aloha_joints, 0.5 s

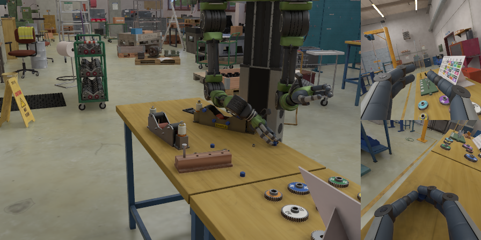R joints -49 3 96 51 -82 25, 323 270 22, 22 82 -53, 96 -7 29, 5, tips 0 -14 144, 12 2 144, -12 15 147. L joints 31 -10 129 29 -34 42, 521 506 307, 59 77 23, 80 -52 -31, 23, tips 0 21 146, 12 -19 147, -12 -19 147. Torso joints 659. Base. Camera 1764 840 595, -76 -58 -30, -61 80 0
[0.535, -0.171, 2.248, 0.509, -0.591, 0.735, 0.18, 0.000, 0.021, 0.146, 0.012, -0.019, 0.147, -0.012, -0.019, 0.147, -0.862, 0.045, 1.675, 0.896, -1.438, 0.441, 0.04, 0.000, -0.014, 0.144, 0.012, 0.002, 0.144, -0.012, 0.015, 0.147, 0.659, 0.000, 0.000, 0.000]

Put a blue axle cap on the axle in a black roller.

[0.536, -0.171, 2.248, 0.510, -0.591, 0.735, 0.18, 0.000, 0.020, 0.145, 0.012, -0.019, 0.147, -0.012, -0.019, 0.147, -0.958, 0.045, 1.792, 0.724, -1.378, 0.806, 0.00, 0.000, -0.009, 0.143, 0.012, 0.002, 0.144, -0.012, 0.005, 0.144, 0.659, 0.000, 0.000, 0.000]
